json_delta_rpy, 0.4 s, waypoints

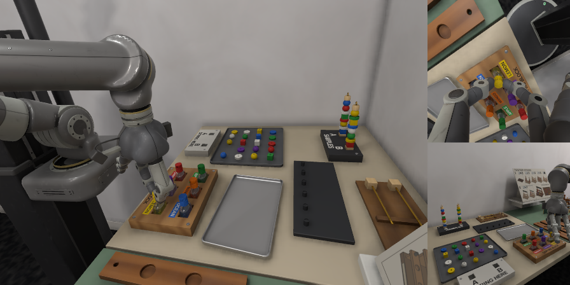R 364 -125 78, -5 5 -100, -77 64 7, 13, tips 0 -20 175, 30 126 155, 0 17 177, -30 126 155. Base. Camera 606 -521 391, -20 88 -43, 98 17 -11

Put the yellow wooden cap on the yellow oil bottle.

{"arm": {"position": {"x": -0.5, "y": -0.3, "z": -0.8}, "rotation": {"roll": -0.1, "pitch": 0.0, "yaw": -42.9}, "grip": 0.00, "thumb": {"thumb_x": 0.0, "thumb_y": 12.1, "thumb_z": -4.3}, "index": {"index_x": 0.0, "index_y": 0.3, "index_z": 0.2}, "middle": {"middle_x": 0.0, "middle_y": -19.1, "middle_z": -8.0}, "ring": {"ring_x": 0.0, "ring_y": 0.1, "ring_z": -0.1}}, "base": {"forward": 0.1, "left": 0.0, "turn_left": 0.0}}
